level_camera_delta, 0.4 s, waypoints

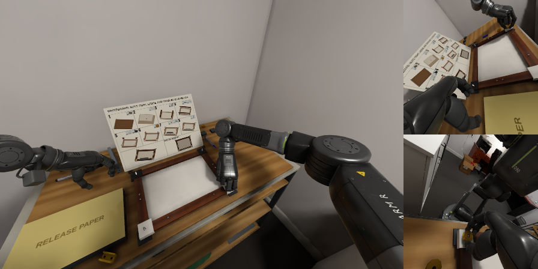R 110 479 325, 0 100 0, -2 0 -100, 15, tips 13 34 123, 26 66 125, 6 62 124, -10 40 61, -21 40 55. L -348 397 286, 0 100 0, -61 0 -79, 51, tips 15 -13 124, 24 -80 126, 6 -80 126, -10 -40 66, -21 -39 60. Base. Head 0 30. Camera 532, 0 59 81, 100 0 0

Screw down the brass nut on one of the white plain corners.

R502500500501597501485t508517494i496487496m500494497r500500497l500501497 L501499499t500500500i500501500m500501500r500500500l500500500 B500500500 E499500
